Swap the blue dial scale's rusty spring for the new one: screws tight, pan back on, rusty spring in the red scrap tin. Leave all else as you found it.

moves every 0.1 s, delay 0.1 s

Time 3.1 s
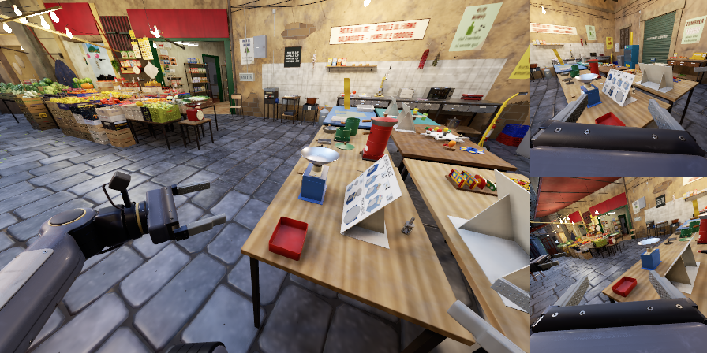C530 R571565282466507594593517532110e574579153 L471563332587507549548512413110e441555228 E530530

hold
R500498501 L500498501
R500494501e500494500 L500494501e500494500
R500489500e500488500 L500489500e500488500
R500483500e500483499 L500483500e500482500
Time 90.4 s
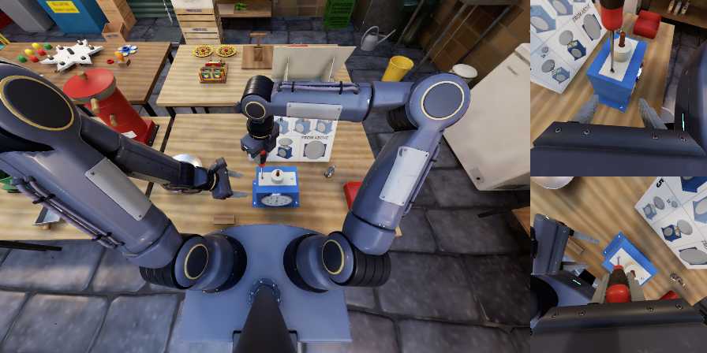C562 R496623332501600501560499580029e572558317 L479653322567572520529500404072e425537290 E500562

R501503499500497500500
hold
hold
R501501499500498501500
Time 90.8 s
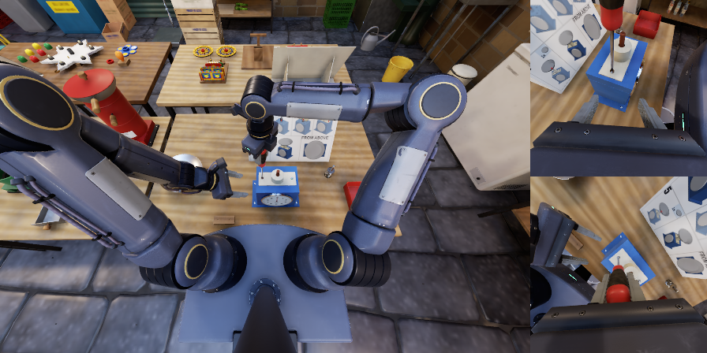C562 R496623333501600501558499581029e573559318 L479653322567572520529500404072e425537290 E500562

R501500499500496501500
R501498499500493500500
R500496499500491500500
R500494499500492500500
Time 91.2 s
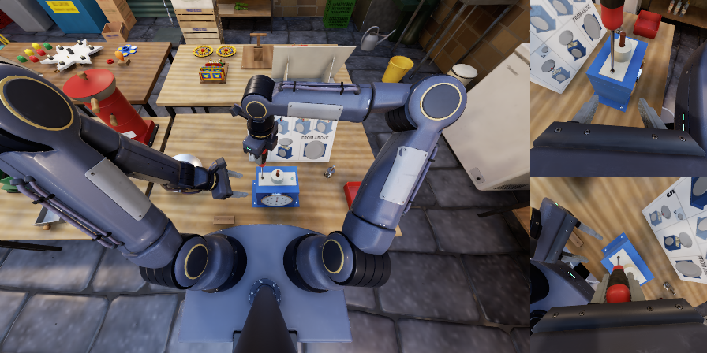C562 R497622332500600501551499586029e573559318 L479653322567572520529500404072e425537290 E500562

R500493499
R500492499500510500500
R501492499500526500500
R501492499500542500500
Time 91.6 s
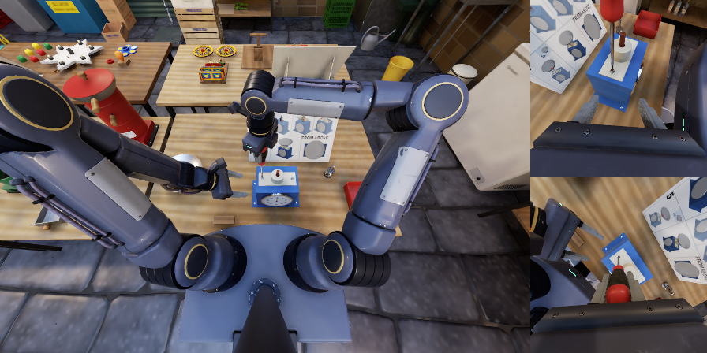C562 R497620332500600500562499579029e573557316 L479653322567572520529500404072e425537289 E500562

R501491498500551500500e496484485
R500488499501556500500e495483484
R501486499501556500500
R502483499501556500500
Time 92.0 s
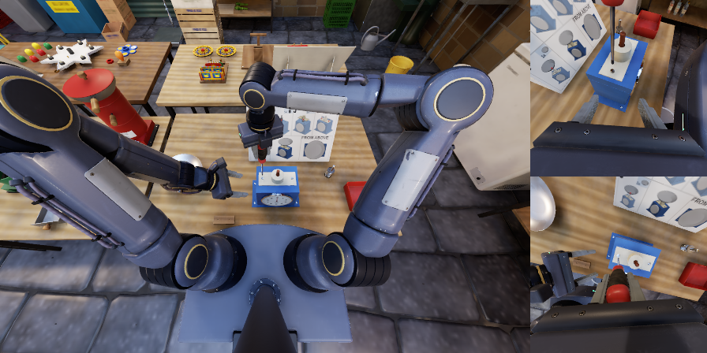C562 R497615332501600500599499515029e571550309 L479653322567572520529500404072e425537289 E500562

R504482499500557500500
R506481499500557500500
R510482499500556500500
R514484499501556500500
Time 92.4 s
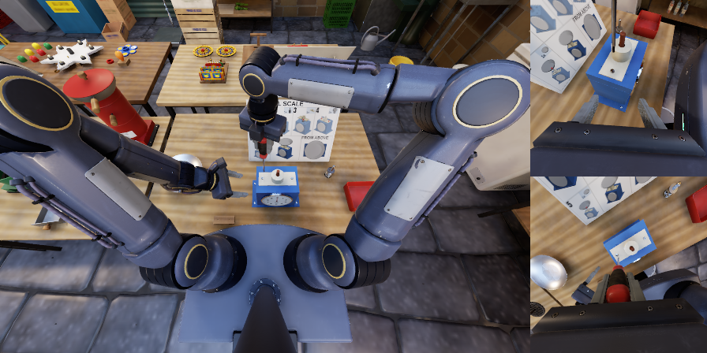C562 R499609332501600500585499447029e570544302 L479653322567572520529500404072e425537289 E500562

R517487499501556500500
R519490499500556500500
R521493499500556500500e507492479
R522496499500557500500
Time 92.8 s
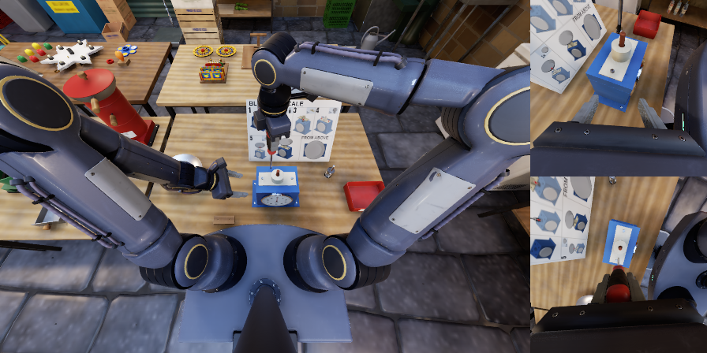C562 R507604332501600500510500401029e571537290 L479653322567572520529500404072e425537290 E500562

R522499499500556500500
R522500499500555500500
R521501499500555500500
R521502499501556500500
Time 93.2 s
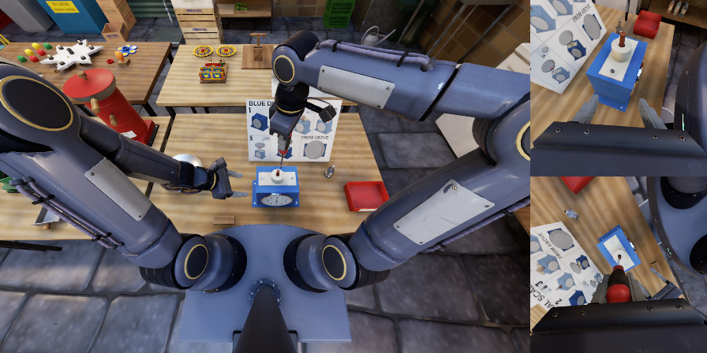C562 R516604333500600500436500423029e573534281 L479653322567572520529500404072e425537290 E500562

R521505499501556500500
R519508499500556500500
R517512499500557500500
R513514499500557500500
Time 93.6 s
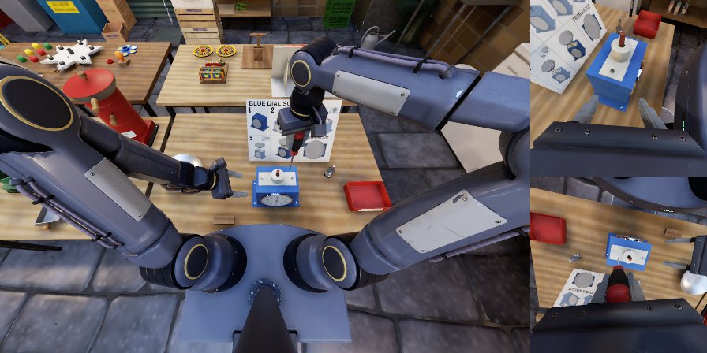C562 R523607333500600500401500484029e574533276 L479653322567572520529500404072e425537290 E500562

R510515499500556500500
R506515499501555500500
R504515499501556500500
R502513499501556500500
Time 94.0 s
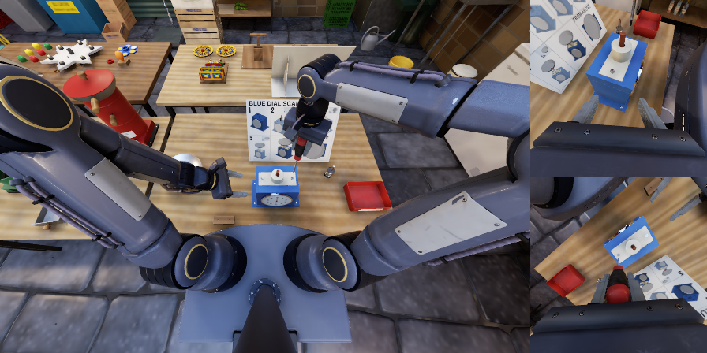C562 R526613332501600500420500560029e574533274 L479653322567572520529500404072e425537290 E500562

R501512499500556501500
R500509499501555501500
R500508499500554500500
R500506498500540500500
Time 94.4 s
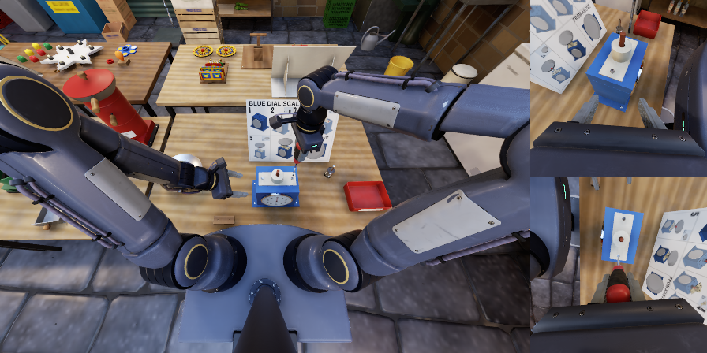C562 R527619333500600500496500600029e572532275 L479653322567572520529500404072e425537290 E500562

R500504499500524500500
R500501499501512500500
R500500499
R500500499500502500500
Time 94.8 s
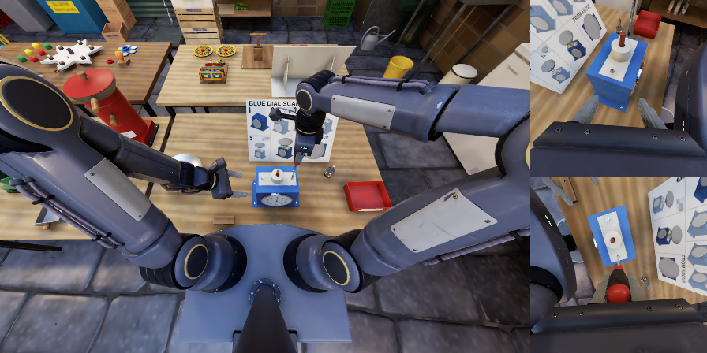C562 R527620333500600501519499598029e571532275 L479653322567572520529500404072e425537290 E500562

hold
hold
hold
R500504498
R500508498
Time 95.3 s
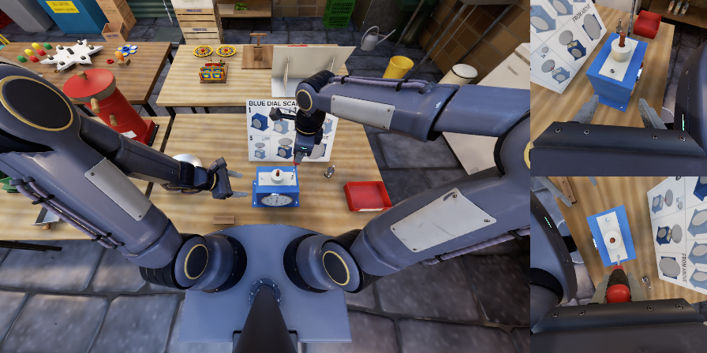C562 R527620333500600500520500598029e571532275 L479653322567572520529500404072e425537290 E500562

R501509499
R501505500
R500504499
R500504499500496500500e503502504
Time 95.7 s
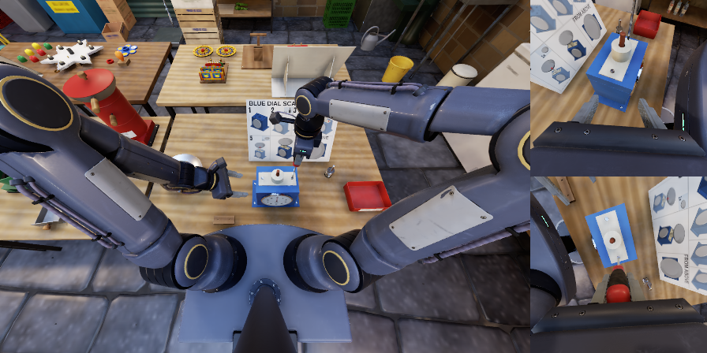C562 R527623333500600500520500598029e571532276 L479653322567572520529500404072e425537290 E500562

R500503499500477500500e505502505
R501503499500455501500
R500503499500443500500
R500503498500442500500
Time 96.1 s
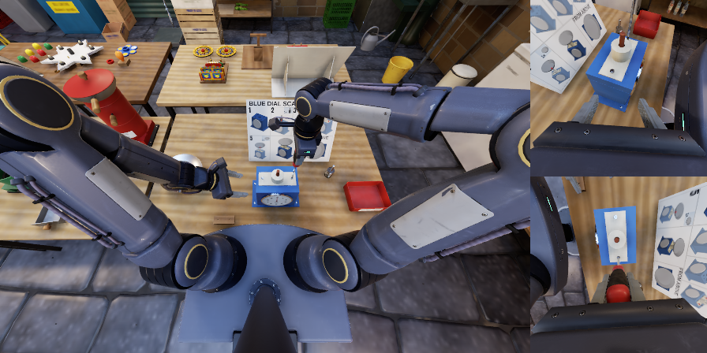C562 R527624333500600500479499598029e573533278 L479653322567572520529500404072e425537290 E500562

R500503498500441500500
R500503498500441500500
R500503498499439500500
R500503499499440500500
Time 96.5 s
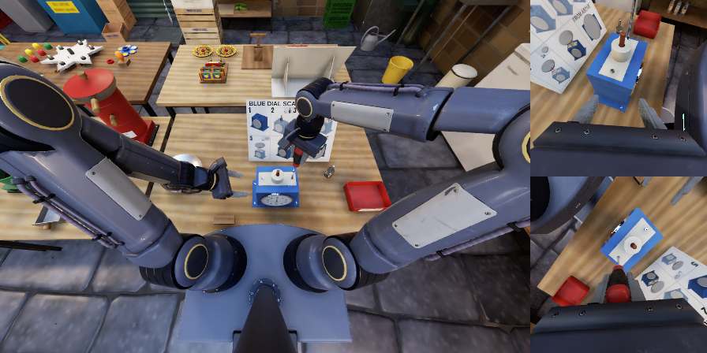C562 R527624333500600501414500550029e574534279 L479653323567572520529500404072e425537290 E500562

R500503498499440500500
R501503498500441500500
R501503498500441500500
R501503498499441500500
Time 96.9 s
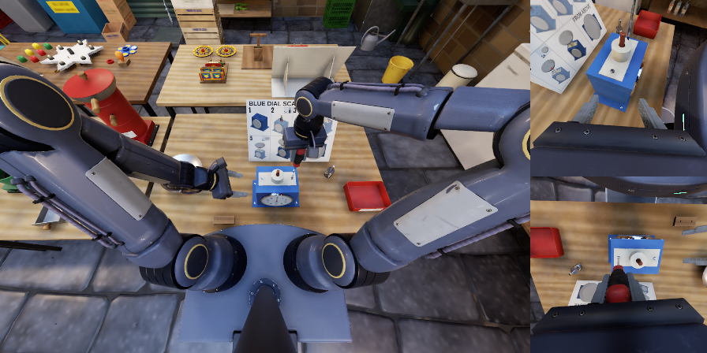C562 R527624333500600500402500479029e576535280 L479653322567572520529500404072e425537290 E500562

R500503498499441500500e508506508
R500503498500440500500
R501503498500440500500
R501503498500441500500
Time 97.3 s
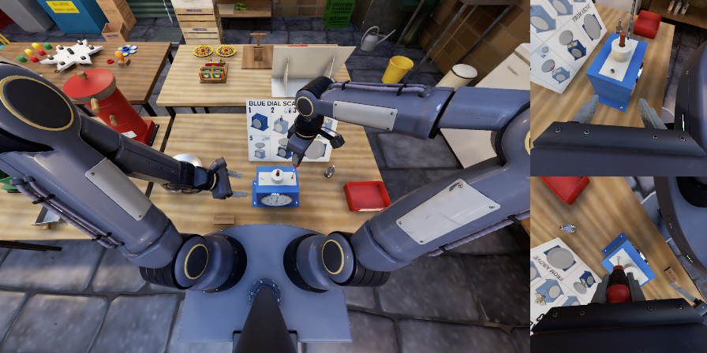C562 R526624333500600500460500409029e579537282 L479653322567572520529500404072e425537290 E500562

R501503498500441500500
R501503499500441500500
R500503499500440499500
R500503499500440499500e510508511
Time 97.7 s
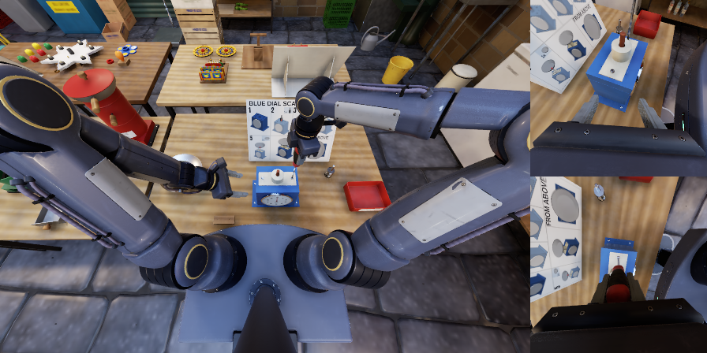C562 R527624333500600500541500409029e581539284 L479653323567572520529500404072e425537290 E500562

R501503498500440500500
R501503499500441500500
R501503498500440500500
R501503499500440500500
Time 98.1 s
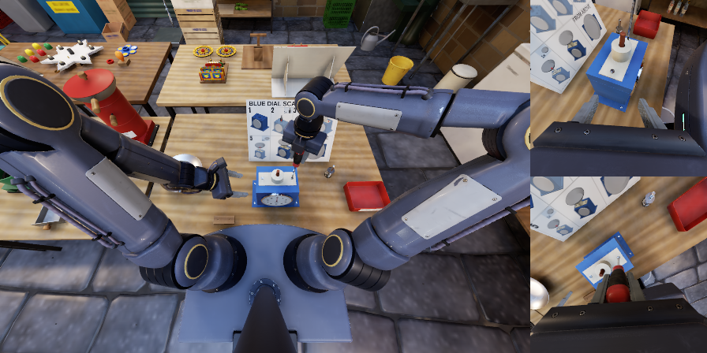C562 R526624333501600500595499469029e585542287 L479653322567572520529500404072e425537290 E500562

R501503499500441500500
R501503499500441500500e514515513
R501503499500440500500
R501503499500445500500e519525520
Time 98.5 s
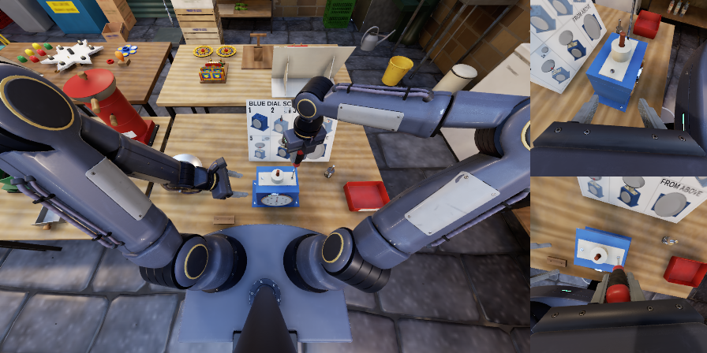C562 R527624333501600500591499541029e589545290 L479653322567572520529500404072e425537290 E500562

R500503499500465500500
R501503499500486501500
hold
hold
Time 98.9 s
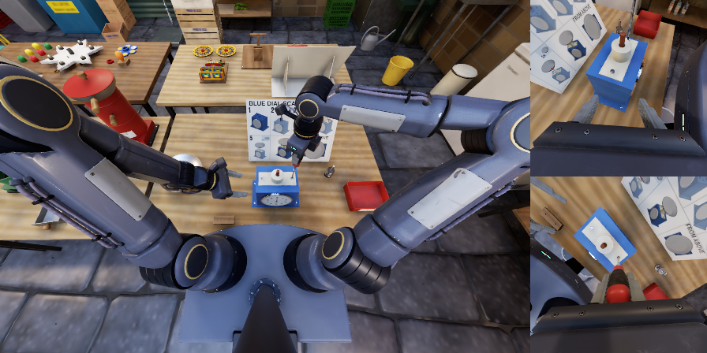C562 R527624333500600500559500581029e594552295 L479653322567572520529500404072e425537289 E500562

R500498499e502504504
R500494499500503500500e501502502
R500494499500523499500e496493495
R499496498500544499500e489485489
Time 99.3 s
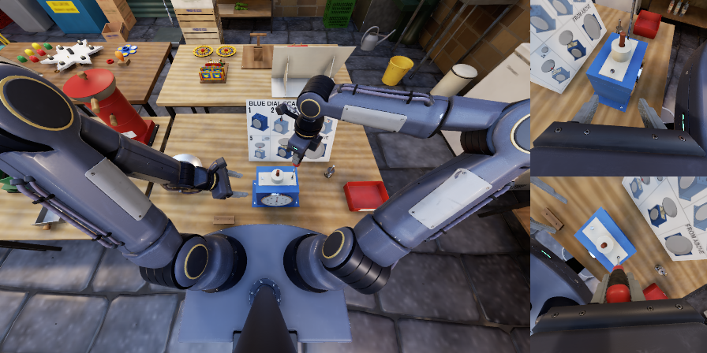C562 R527623333500600500559500580029e595552295 L479653322567572520529500404072e425537290 E500562

R499498498500555500500e487483486
R500499499501558500500
R501499499501559500500
R500499499500558500500
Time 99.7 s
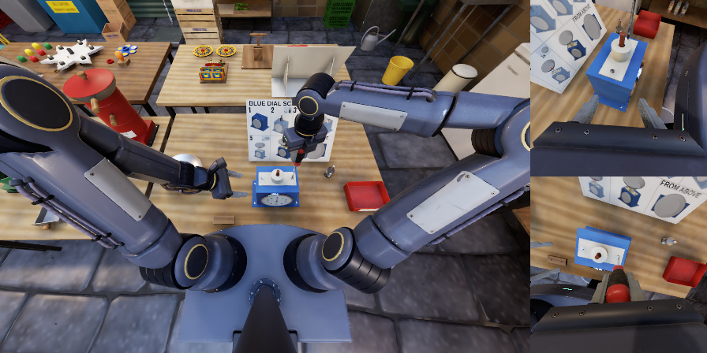C562 R527622332501600500598499522029e590546290 L479653322567572520529500404072e425537289 E500562

R500499499500559500500
R500500499500560500500
R500500498500559500500
R500499498500559500500e493494495
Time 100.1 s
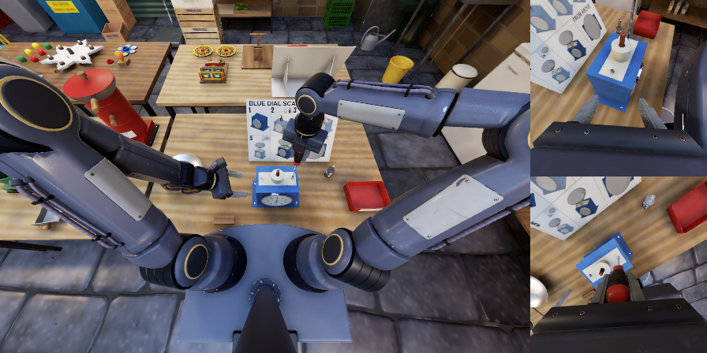C562 R527622332500600500575499434029e584540285 L479653322567572520529500404072e425537289 E500562

R500499499500558500500
R500500500500559500500
R500500499500559500500
R500499498500559500500
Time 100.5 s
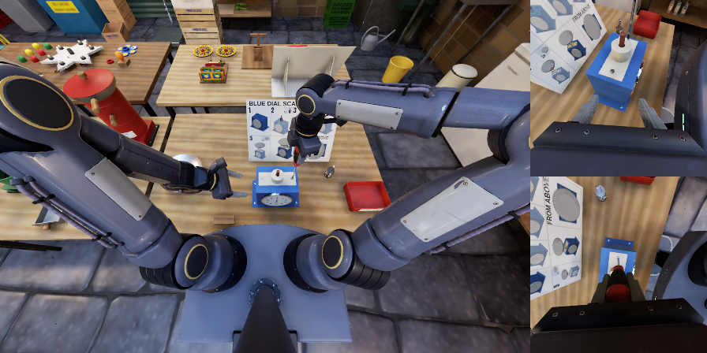C562 R527622332500600499502499400029e581538283 L479653322567572520529500404072e425537290 E500562

R500499498500559500500
R500499499500558500500
R500499500500558500500
R500499499500559500500
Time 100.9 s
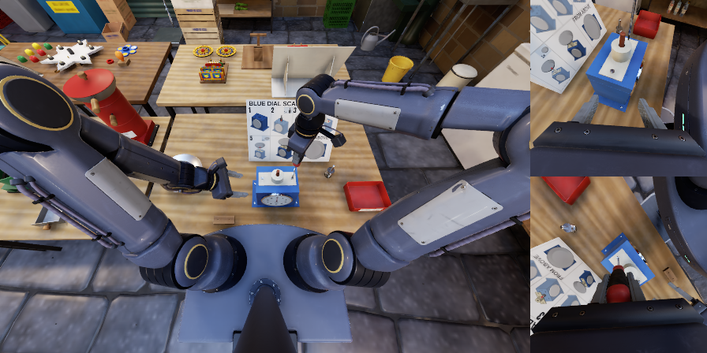C562 R527622332500600500434499425029e579536281 L479653322567572520529500404072e425537290 E500562

R500499499500558500500
R500500499500558500500
R500500499500559500500
R501499499500559500500e498499498
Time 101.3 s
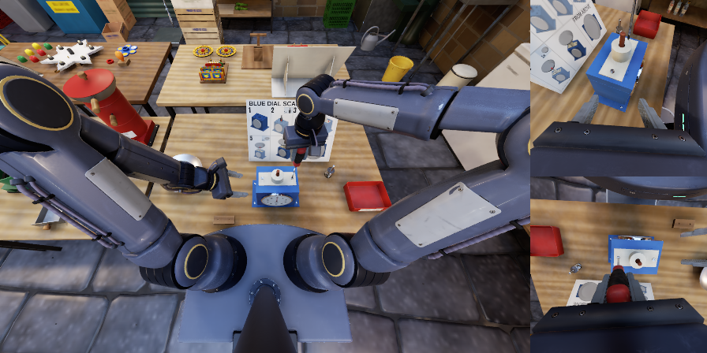C562 R527622333499600500400499510029e575534279 L479653322567572520529500404072e425537290 E500562

R501499499500558500500
R500499499500560500500
R499499499500559500500
R500499499501559500500
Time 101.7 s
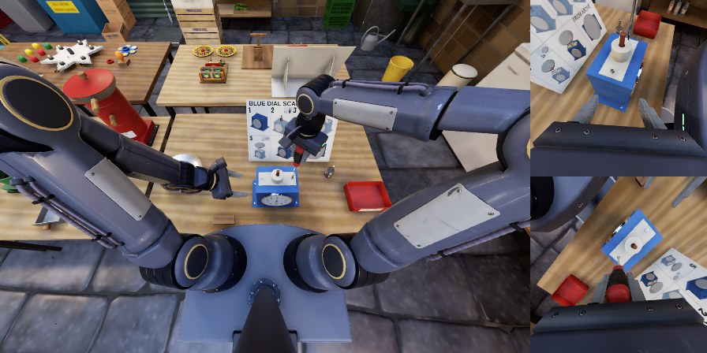C562 R527622332500600500440500580029e574534278 L479653322567572520529500404072e425537290 E500562

R501500499501560500500
R501500499500560500500
R500499499500559500500
R500499499500555500500
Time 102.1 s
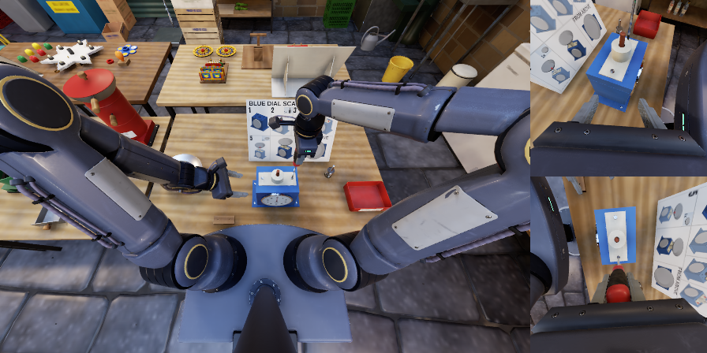C562 R527622333500600501509499600029e573533277 L479653322567572520529500404072e425537290 E500562

R500501499501535500500
R500503499500514500500
R500504499
R500504499500497500500
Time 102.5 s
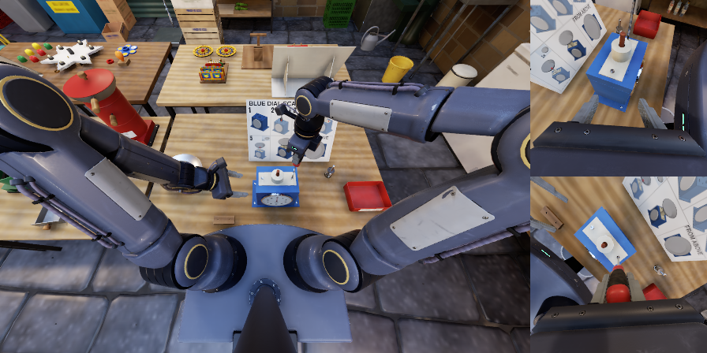C562 R527623333500600500558499582029e571533277 L479653322567572520529500404072e425537290 E500562

R501503499500477500500
R501503499500455500500
R501503499500444500500
R500503499500441500500
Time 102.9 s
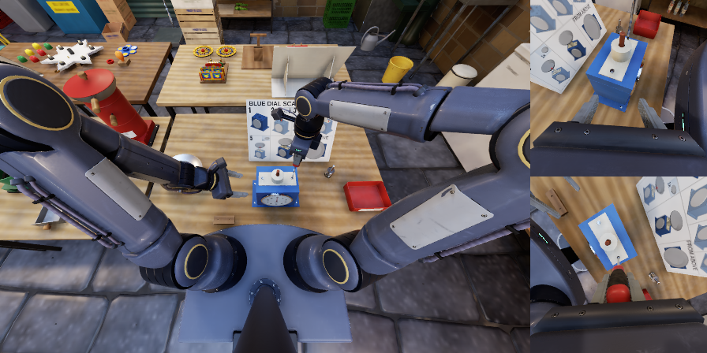C562 R527624333500600500521500598029e572533277 L479653323567572520529500404072e425537290 E500562

R500503499500440500500e507504505
R500503499500439500500
R500503498500440501500
R500503498500440501500
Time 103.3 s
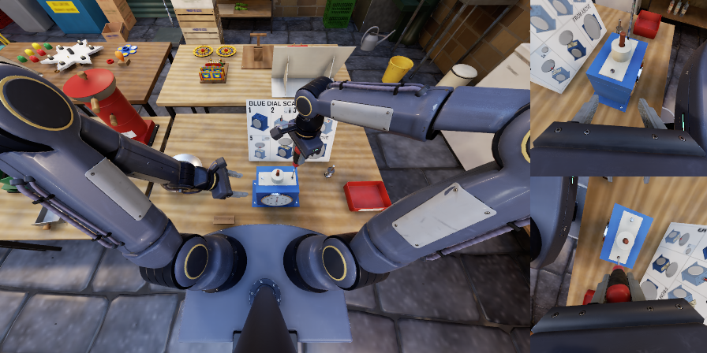C562 R527623333500600500441500581029e574534279 L479653323567572520529500404072e425537290 E500562

R500503498500441500500
R500503498500439500500
R500503498500440500500
R500503498499440501500
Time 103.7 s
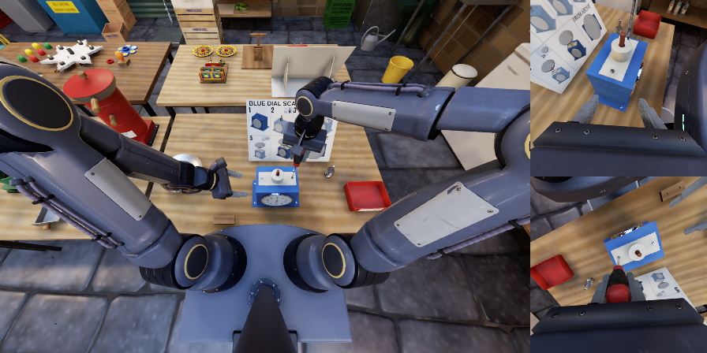C562 R527623333500600500402500521029e576535279 L479653322567572520529500404072e425537290 E500562

R500503498499441500500e508505508
R500503498499439500500
R501503498499441500500
R501503498499441500500
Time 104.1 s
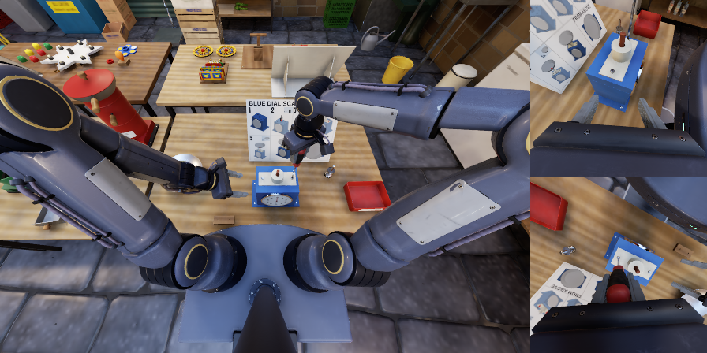C562 R526623333500600500426500433029e579537282 L479653322567572520529500404072e425537290 E500562

R501503498500441500500
R501503498500441500500
R501503498499440500500e510508510
R501503498499440500500
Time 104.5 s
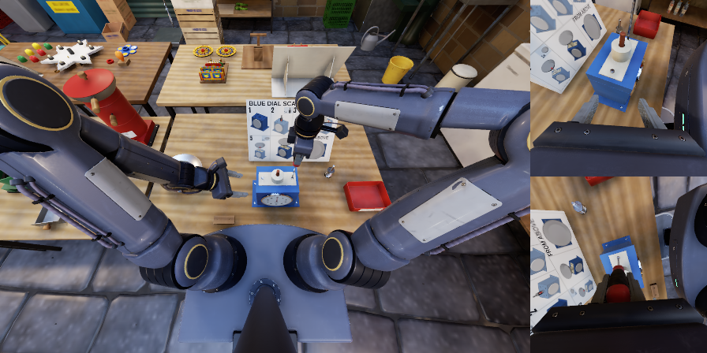C562 R527623333500600500499500400029e582539284 L479653322567572520529500404072e425537290 E500562

R501503498500440500500
R501503498500441500500
R501503498500441499500
R501503499500441499500e512513513
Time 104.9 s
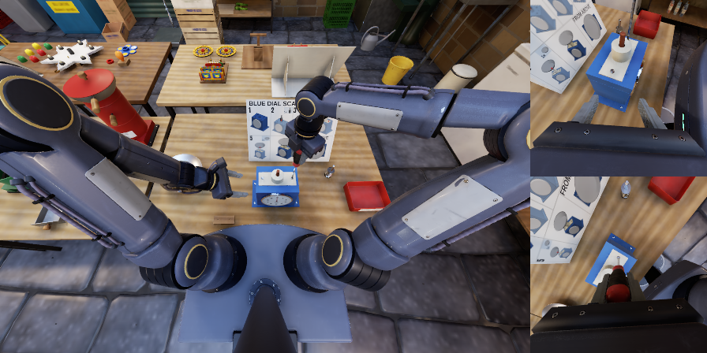C562 R527623333500600500574500433029e585542287 L479653322567572520529500404072e425537290 E500562

R501503499500440500500
R501502499499441500500
R501502499500440500500
R501502499500440500500
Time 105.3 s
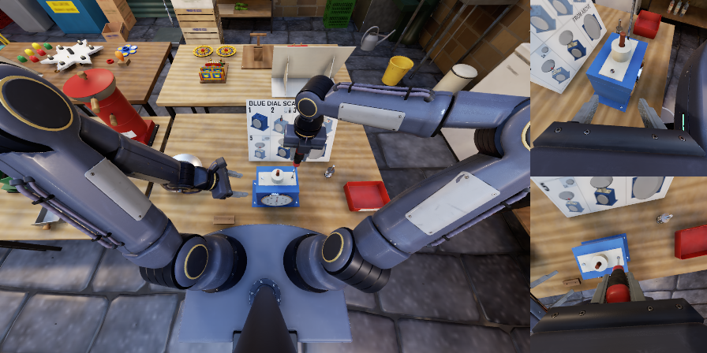C562 R526623333501600500600499510029e590547292 L479653322567572520529500404072e425537290 E500562

R501502499500440500500
R500503499500445500500e516525521
R500502499500463500500
R501502499500484500500
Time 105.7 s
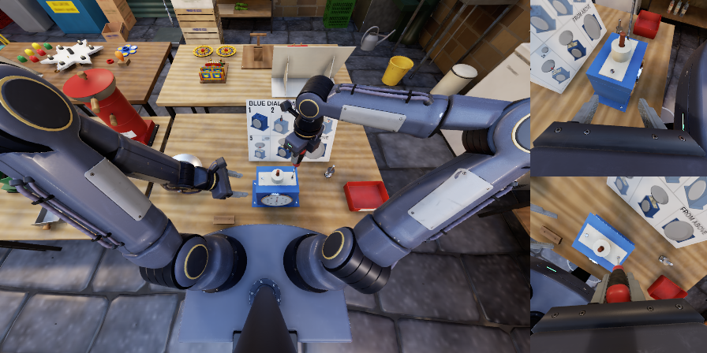C562 R527623333501600501563499578029e596555298 L479653322567572520529500404072e425537290 E500562

hold
hold
R500498499e503505503
R500494499500503500500e504507505
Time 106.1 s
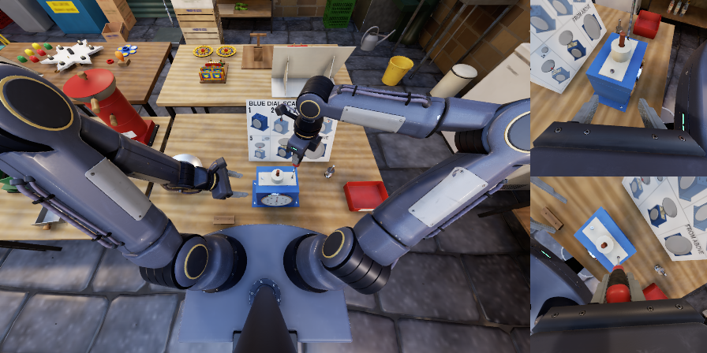C562 R527623333501600501558499581029e596556298 L479653322567572520529500404072e425537290 E500562

R501494499500523500500e501501500
R500496498500544500500e495488491
R500499498500555500500e487477483
R500499499500559500500
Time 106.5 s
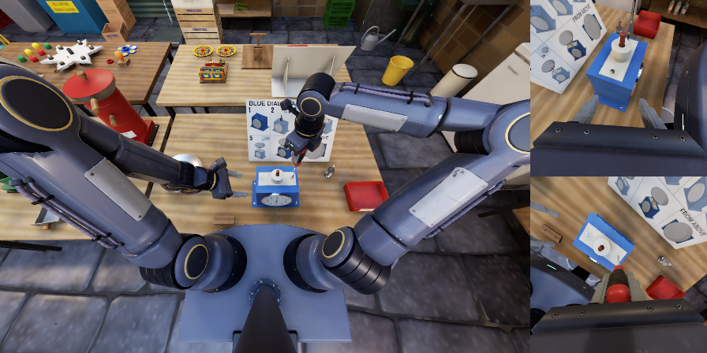C562 R527622332501600500586499551029e594552295 L479653322567572520529500404072e425537289 E500562

R500499499500558500500
R500499499500559500500
R500499499501558500500
R500499499501558500500
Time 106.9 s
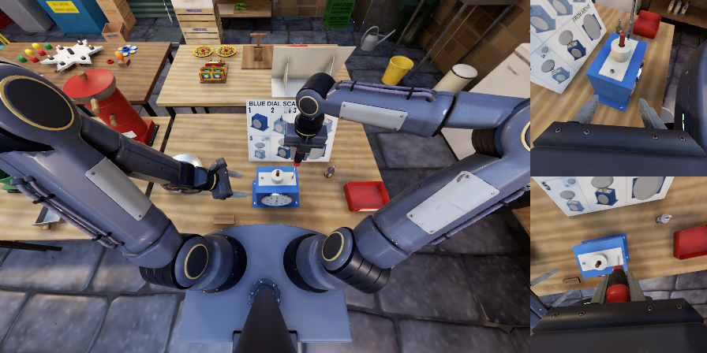C562 R527622332500600500596499470029e588544289 L479653322567572520529500404072e425537290 E500562

R500499499500558500500
R500499499499559500500
R500499499500560500500
R500499499500559500500e493495494
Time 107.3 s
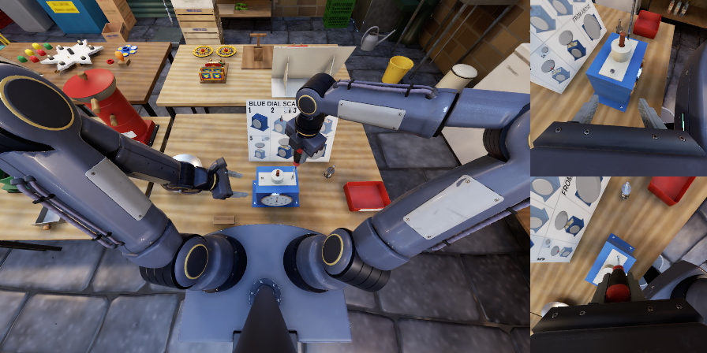C562 R527622332500600499551499414029e585541286 L479653322567572520529500404072e425537290 E500562

R500500498500558500500
R500500499500559500500
R500499499500558500500
R500499499500559500500
